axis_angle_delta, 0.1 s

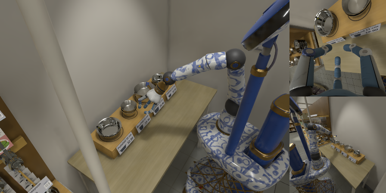R 385 411 271, 30 51 -81, -42 -69 -59, 36, tips 0 -25 147, 22 13 146, -23 13 146. Camera -367 872 1107, 65 -41 -65, -57 -82 -5

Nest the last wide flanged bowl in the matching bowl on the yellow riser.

done
